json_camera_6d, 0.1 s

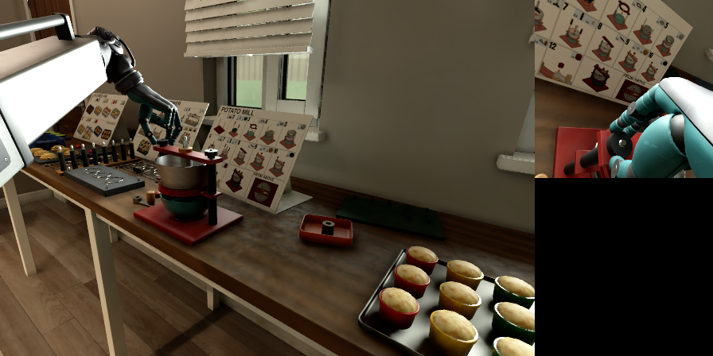R -269 -100 712, -4 95 32, 93 -8 37, 23, tips 9 27 121, 26 62 123, 7 69 125, -9 29 65, -17 31 56. Base. Camera 331, 4 -95 -30
{"arm": {"position": [-0.269, -0.100, 0.712], "rotation": [-0.372, -0.310, 0.875, 0.927, -0.080, 0.366], "gripper": 0.023, "thumb": [0.009, 0.027, 0.121], "index": [0.026, 0.062, 0.123], "middle": [0.007, 0.069, 0.125], "ring": [-0.009, 0.029, 0.065], "little": [-0.017, 0.031, 0.056]}, "base": [0.000, 0.000, 0.000]}

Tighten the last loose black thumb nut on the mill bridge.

{"arm": {"position": [-0.269, -0.099, 0.711], "rotation": [-0.368, -0.306, 0.878, 0.929, -0.076, 0.362], "gripper": 0.031, "thumb": [0.011, 0.022, 0.121], "index": [0.025, 0.070, 0.123], "middle": [0.007, 0.074, 0.124], "ring": [-0.008, 0.029, 0.066], "little": [-0.017, 0.031, 0.058]}, "base": [0.000, 0.000, 0.000]}
